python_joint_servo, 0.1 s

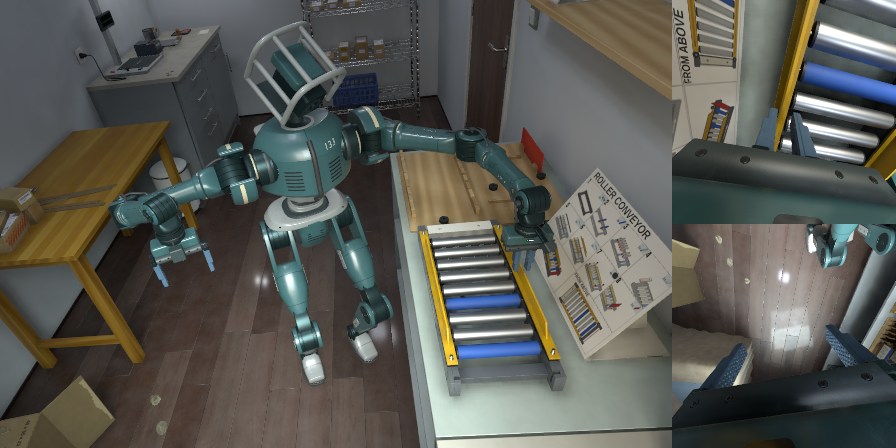R joints 135 100 -110 126 -81 114 -150, 279 -420 202, 0 0 -100, 0 100 0, 110. L joints 92 44 -93 55 -88 90 -11, 587 388 116, 0 0 -100, -37 -93 0, 20. Torso joints 340. Base. Camera 1249 -288 972, -76 22 -61, 37 92 -12
right.servo_j([2.357, 1.740, -1.924, 2.200, -1.412, 1.984, -2.625])
right.gripper.move(0.110)
left.servo_j([1.609, 0.760, -1.615, 0.960, -1.540, 1.571, -0.184])
left.gripper.move(0.020)
torso.move(0.340)
base.move(0.000, 0.000, 0.000)

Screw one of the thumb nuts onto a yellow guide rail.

right.servo_j([2.358, 1.740, -1.923, 2.201, -1.411, 1.985, -2.624])
left.servo_j([1.643, 0.926, -1.610, 1.251, -1.534, 1.626, -0.028])
